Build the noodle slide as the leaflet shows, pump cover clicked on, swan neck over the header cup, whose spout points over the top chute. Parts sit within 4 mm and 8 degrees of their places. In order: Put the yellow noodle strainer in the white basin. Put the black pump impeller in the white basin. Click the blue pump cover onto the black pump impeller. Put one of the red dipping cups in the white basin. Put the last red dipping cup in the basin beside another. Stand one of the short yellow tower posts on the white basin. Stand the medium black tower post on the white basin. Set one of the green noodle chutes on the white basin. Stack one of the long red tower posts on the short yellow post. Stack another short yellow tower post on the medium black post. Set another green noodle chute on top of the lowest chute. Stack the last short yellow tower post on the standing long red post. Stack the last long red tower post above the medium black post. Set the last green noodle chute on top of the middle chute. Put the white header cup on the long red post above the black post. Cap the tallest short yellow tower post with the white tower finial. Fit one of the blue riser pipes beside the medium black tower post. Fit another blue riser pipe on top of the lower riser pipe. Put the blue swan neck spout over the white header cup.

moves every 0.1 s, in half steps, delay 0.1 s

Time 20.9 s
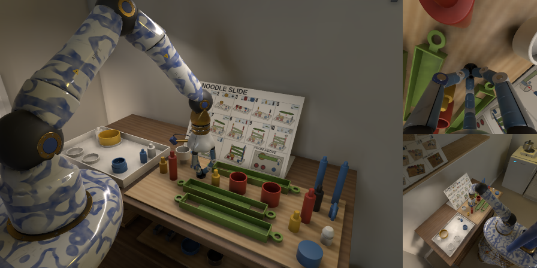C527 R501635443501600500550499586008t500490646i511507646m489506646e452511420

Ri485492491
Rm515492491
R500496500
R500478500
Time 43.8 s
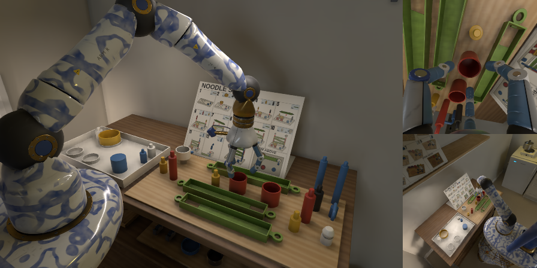C527 R531620424500600501565500576066t500459647i536521647m464520646e465510411

hold
R500500500
R500502500
R500512500
R502524501
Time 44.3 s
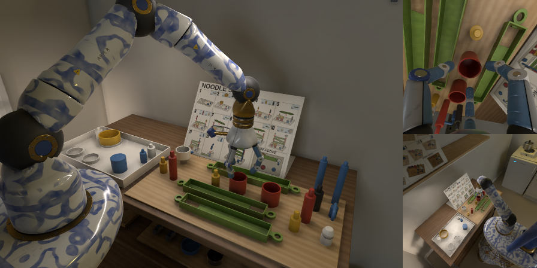C527 R531620424500600501565500576066t500459647i536521647m464520646e466510411

R502532501
R500532500
R498526499
R500520500
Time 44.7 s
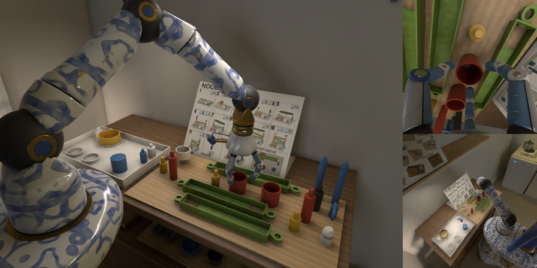C527 R531627424499600500565500576066t500459647i536521647m464520646e468514412

R500512500
hold
hold
Rt500503500i497498500m502499500
Rt500509500i492495500m507496500
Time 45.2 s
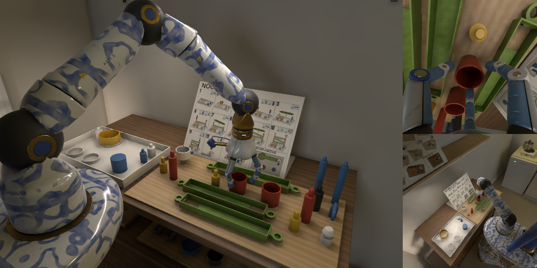C527 R531629424500600501565500576065t500459647i535520647m465520647e469515412

Rt500512500i490494500m510494500
Rt500505499i494497499m506497499
Rt500509497i488493496m512493496
Rt500515494i480489491m520489492
Rt500516494i479488491m521488491
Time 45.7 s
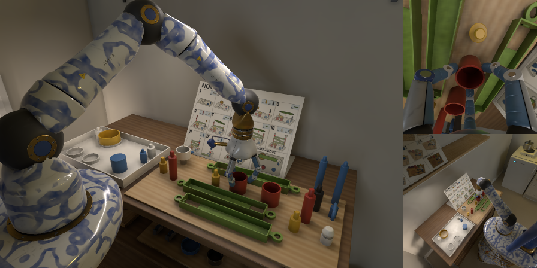C527 R531629424500600501565500576050t500467646i529516647m471517646e469515412

hold
Ri481489492
Rm520488492
hold
R500496500
R500480500
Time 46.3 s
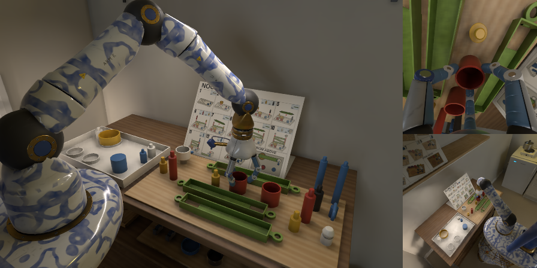C527 R531629424499600501565500576049t500468646i528516646m471517646e469515412

R500458500
R501438498
R501424498498500499500
R497408501
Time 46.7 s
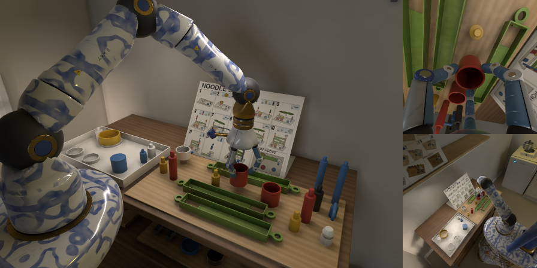C527 R531619424500600501565500576049t500468646i528516646m471517646e466511411

R494396503e462458482
R480396508e456456481
R460404515501498503500e449454480
R432430525501496503500
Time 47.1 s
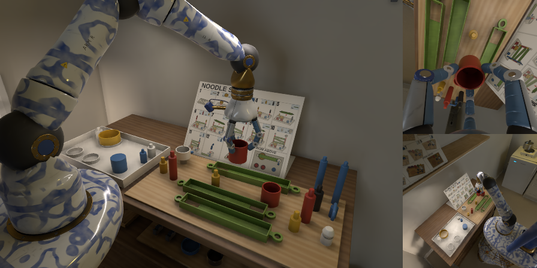C527 R528597425500600500564499576049t500468646i528516646m471517646e458501406

R412458533498496504500
R401486538498494504500
R395504539500494504500
R393514539500496504500
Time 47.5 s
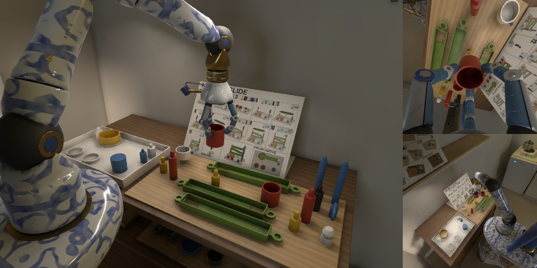C527 R509590432499600501561500579049t500468646i528516646m471517646e445492402

R396516538500496504500
R398516539500494504500
R398514539500494504500
R398514539501496503500e457492495
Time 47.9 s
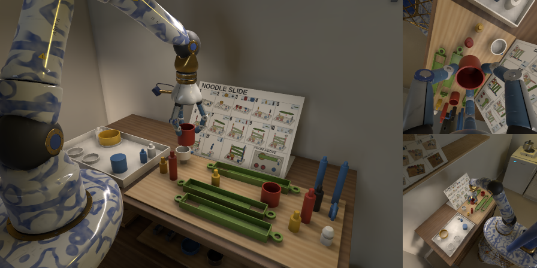C527 R484594442496600501558502581049t500468646i528516646m471517646e432487399

R396514538501496503500e458496498
R396516538500494504500e462498498
R399516537500494504500e466500500
R398514539502496505500e467500503
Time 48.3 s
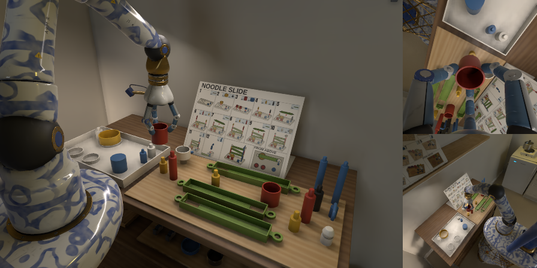C527 R462597450495600501555502583049t500468646i528516646m471517646e423487399

R398514539503496504500
R398516539501494503500
R399516537500494504500m520487492
R399514537
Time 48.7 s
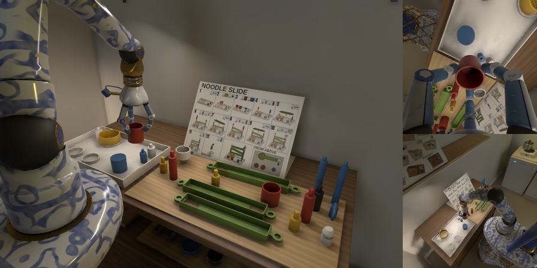C527 R442600458493600501552503585049t500468646i528516646m471517646e418487400

R398514539501496503500
R396514538503494504500
R398516539502494505500
R399516537500494504500e457524520
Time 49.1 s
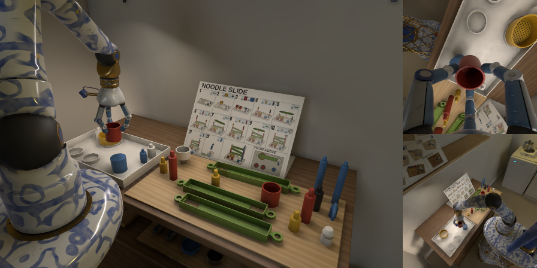C527 R417604467490600501549504587049t500468646i528516646m471517646e408491404

R398516539501494503500e453526520
R396514538503496504500e456528519
R399516537503496504500
R404522535501496503500
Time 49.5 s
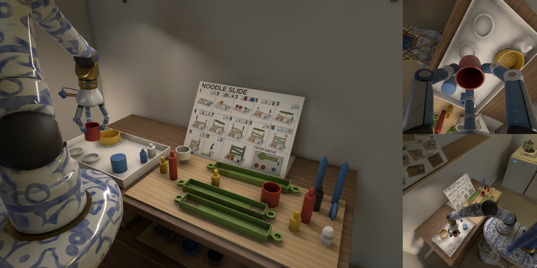C527 R398607474489599501546504589049t500468646i528516646m471517646e400496408

R409530535501496503500
R422542531503496504500
R438554524503496504500
R462554516501498503500
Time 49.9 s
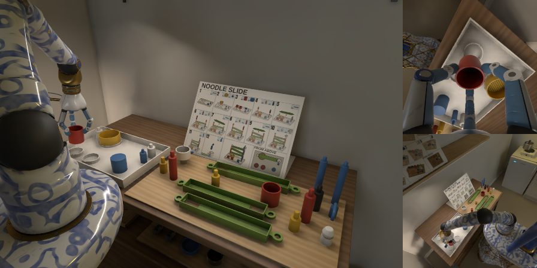C527 R379615481488599501543505590049t500468646i528516646m471517646e392505414

R483546507
R497528501
hold
R502500501
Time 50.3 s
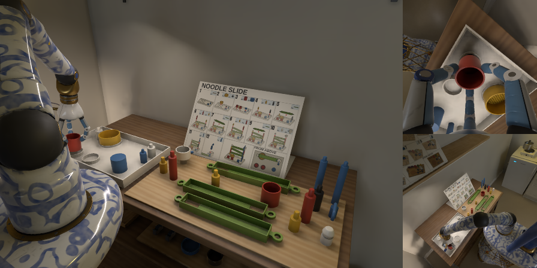C527 R375623483487599500543505590049t500468646i528516646m471517646e389511418

hold
hold
R500502500502500501500
R499506502
R501510503
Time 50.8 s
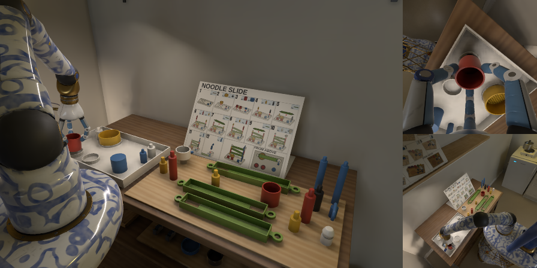C527 R375623483486599501543505590049t500468646i528516646m471517646e389511418

R502512501
R503510499
R503508499501500498500
R498508499500500491500
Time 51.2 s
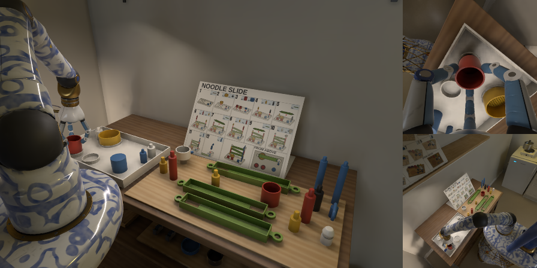C527 R375626483486599501543505590049t500468646i528516646m471517646e389512419

R494508499499500484500
R491510500500500482500
R493510501501500485500
R496512500500500491500
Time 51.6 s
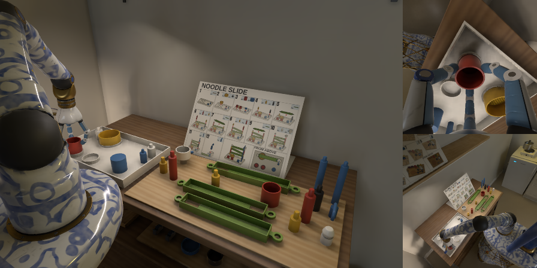C527 R375628483495600501543501590049t500468646i528516646m471517646e384515418

R497510501
R500506500
hold
hold
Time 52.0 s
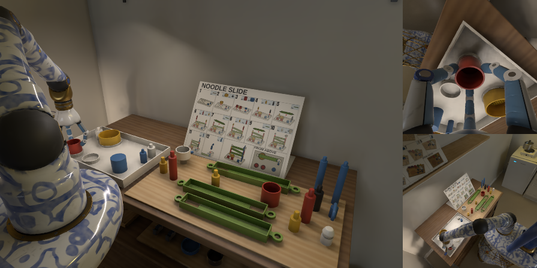C527 R374629483500600501543499590051t500466646i529516646m470517646e381517418

Rt500508498i490494497m510493497
R500500500t500499500i499500500m501500500
R500498500i501500500m499500500
Rt500499500i501501500m499501500
R501500498t500499500i501501500m499501500
Rt500498500i502501500m498501500
Rt500493500i506504500m495503500
Rt500494500
Ri504502500
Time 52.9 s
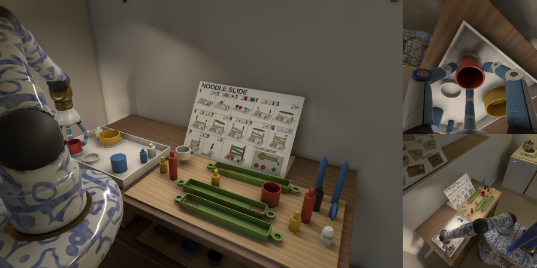C527 R374629483499600501543499590059t500462646i532518647m467519646e381517418

hold
R500488500
R500468500
R503444499
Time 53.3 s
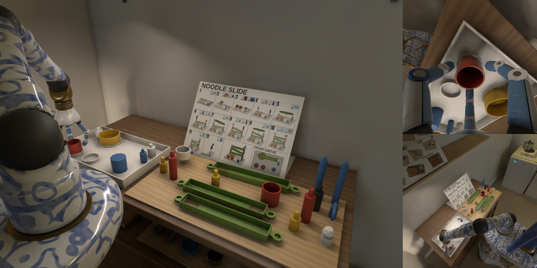C527 R374629483499600501543499590067t500459646i536520647m464520646e381517418

R505426498e505464473
R521418491
R544416481
R569430473
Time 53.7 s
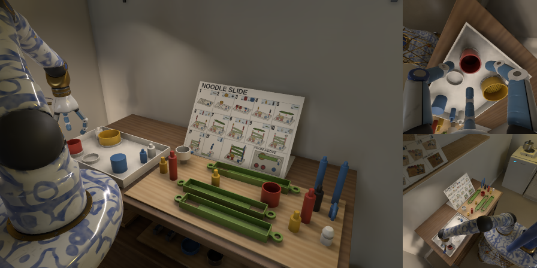C527 R376614483499600502543499590067t500459646i536520647m464521646e383509412

R589454465498502499500
R598478461
R603494460
R605500461498502499500
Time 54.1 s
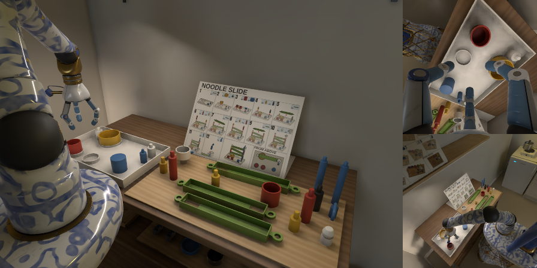C527 R393603475499600502544499590067t500459646i536520647m464521646e393497405

R606502459e538478488
R604502458
R601502459
R603504460498502499500
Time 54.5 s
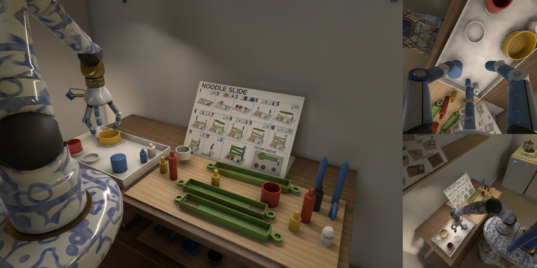C527 R418604465499600501544499590067t500459646i536520647m464521646e405490402

R603502460
R603502460
R601502459499502497500
R601502459
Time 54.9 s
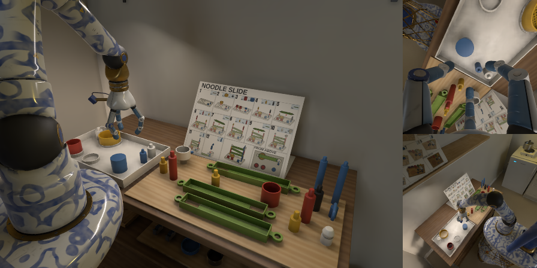C527 R438604457499600501545500589067t500459646i536520647m464521646e413488401

R602502461500502500500
R603504460500502500500e539502507
R603504460e538506509
R601502459e543506509
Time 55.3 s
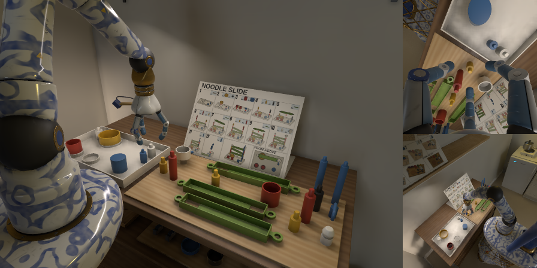C527 R460605448499600501546500589067t500459646i536520647m464521646e422488401

R603502460e545508508
R603502460499502497500
R602502461
R600502460500502500500
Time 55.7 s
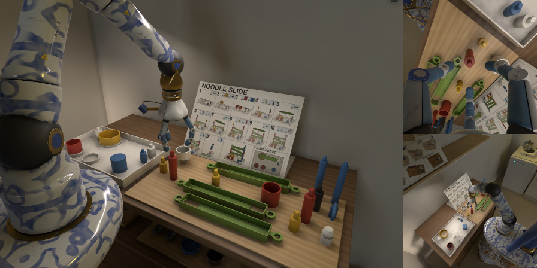C527 R482606439499600501547500588067t500459646i536520647m464521646e432490403

R603502460500502500500
R603502460
R601502459501502498500
R603504460e559530509
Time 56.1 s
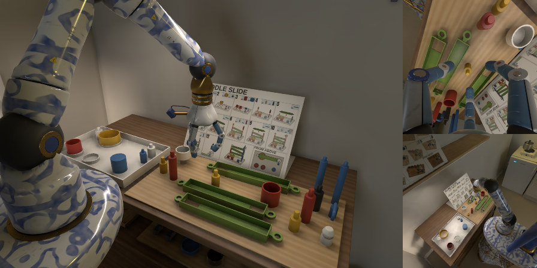C527 R507606429499600500548500588067t500459646i536520647m464521646e449495405

R603504460
R603502460499502497500
R601502459
R599506459
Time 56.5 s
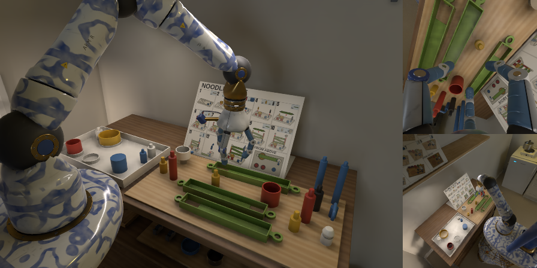C527 R526607422499600500549500587067t500459646i536520647m464521646e459501406

R598514461501502498500
R589526465
R575542470
R551550480
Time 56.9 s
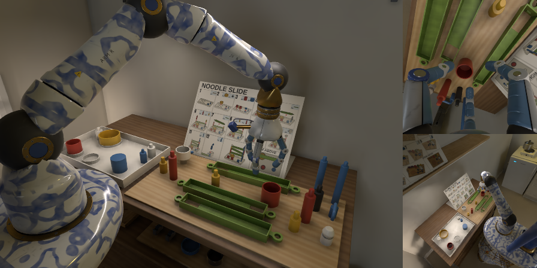C527 R549611412499600500550500587067t500459646i536520647m464521646e478515402

R528550490
R510536498
R502516501
hold
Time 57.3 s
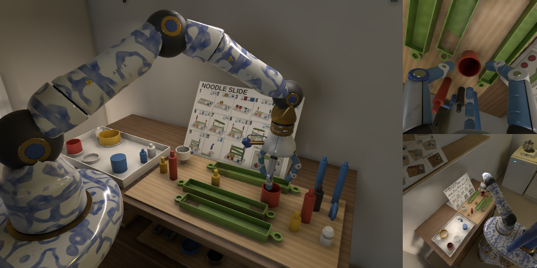C527 R554620410499600500550500587067t500459646i536520647m464521646e483520402

hold
R500502500
R498520499
R496538498e505520512
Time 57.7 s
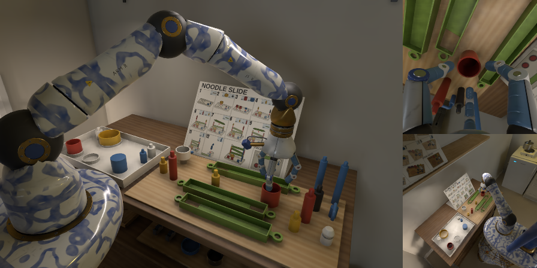C527 R554620410500600500550500587067t500459646i536520647m464521646e483520402

R498540499e505522512
R500532500
R498518499
hold
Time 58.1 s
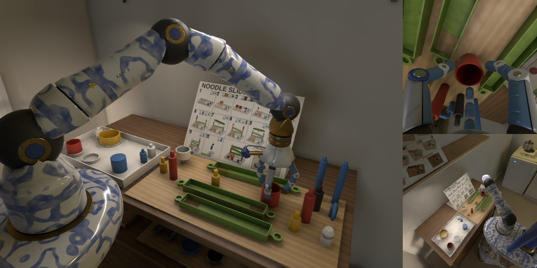C527 R554629410500600500550500587067t500459646i536520647m464521646e484525404

hold
Rt500502500i498499500m502499500
Rt500508500i493496500m507496500
Rt500511500i490494500m510494500
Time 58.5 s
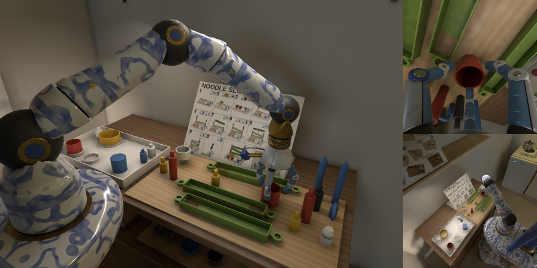C527 R554629410500600500550500587061t500462646i534519647m466519646e484525404

Rt500501500i498499500m502499500
Rt500506498i491495497m508496497
Rt500512496i484491494m516491494
R500500500t500516495i479488492m520488492
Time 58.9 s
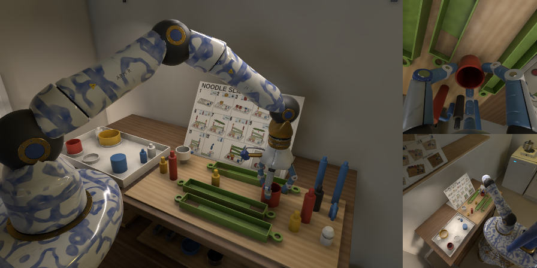C527 R554629410500600500550500587051t500466646i529516646m471517646e484525404

hold
hold
R500480500i482490493m519490493
R500458500
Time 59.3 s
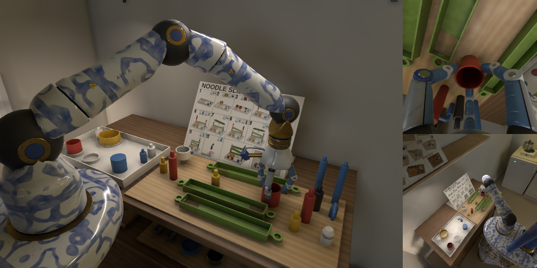C527 R554627410500600500550500587050t500467646i528516646m471516646e484524403

R500438500
R497424501
R491410504
R478400507
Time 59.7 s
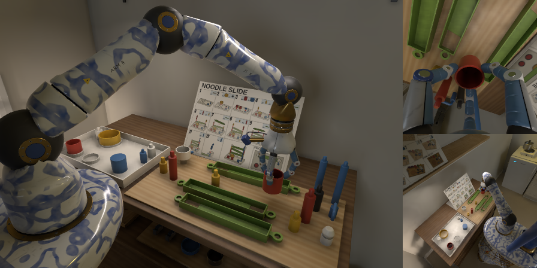C527 R553612410500600501550499587050t500467646i528516646m471516646e479516402

R456408515499500502500
R434424526
R416450535498500504500e430448508
R403472537500500504500e427454509
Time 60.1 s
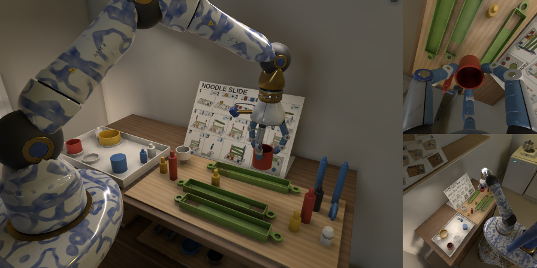C527 R543596414500600501550500587050t500467646i528516646m471516646e470505401

R398490539500500504500
R395498539499500506500
R395500539
R397500540
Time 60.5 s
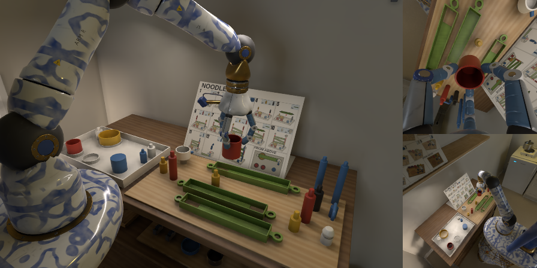C527 R521594423497600501550501586050t500467646i528516646m471516646e455496402

R395502539498500504500
R395502539499500506500
R397500540
R398500539500500504500e448482491
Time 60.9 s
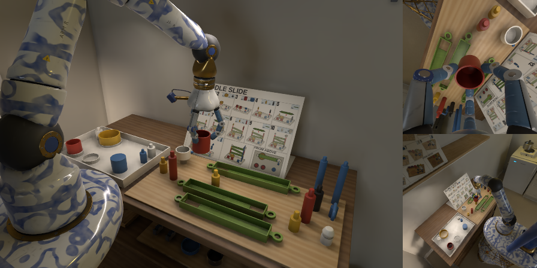C527 R496594433495600500550502586050t500467646i528516646m471516646e439488398

R398500539500500504500
R397500540500500504500
R398500539500500504500
R399500537500500504500
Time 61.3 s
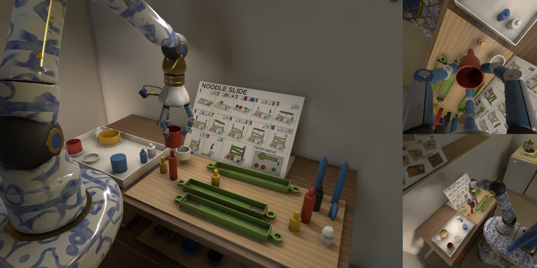C527 R477595440494600500550503586050t500467646i528516646m471516646e431486396

R398500539500500504500
R397500540500500504500
R397500540
R398500539500500504500
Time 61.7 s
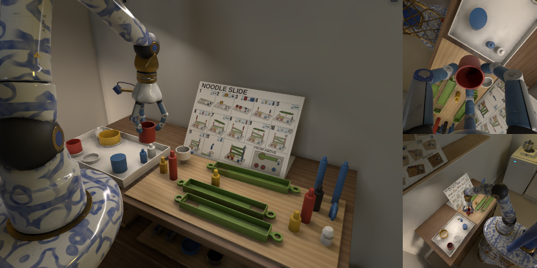C527 R452595450491600500550504586050t500467646i528516646m471516646e422484394

R398500539e465504506
R398500539500500504500e464506508
R398500539e466508509
R399502537502500505500e467510512
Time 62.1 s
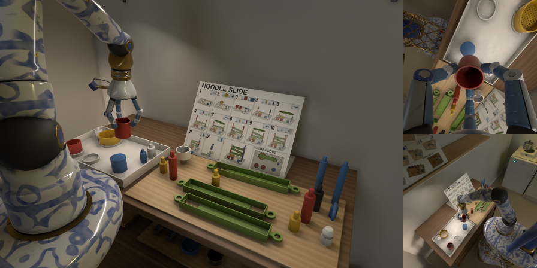C527 R432595457489599500550506586050t500467646i528516646m471516646e417485395

R400502540e467512516
R401506538
R407522534501500503500
R418538531500500504500
